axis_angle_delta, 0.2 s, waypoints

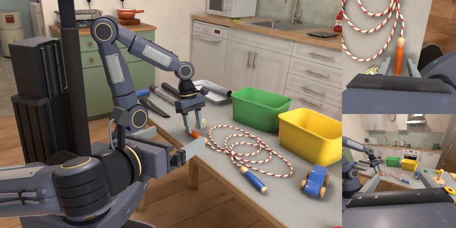R 381 -263 277, 33 94 -7, 94 -31 14, 110. L 313 236 41, 27 -14 -95, -56 -83 -3, 46. Base. Camera 532 -766 573, -27 87 -42, 95 31 2

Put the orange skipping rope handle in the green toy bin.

right position: 0.0 0.0 0.0; rotation: -0.70 -0.62 0.35 0.1
left position: 0.3 -0.2 -1.8; rotation: 0.10 0.07 -0.99 0.5; gripper: 4.2
base: 0.0 0.0 0.0
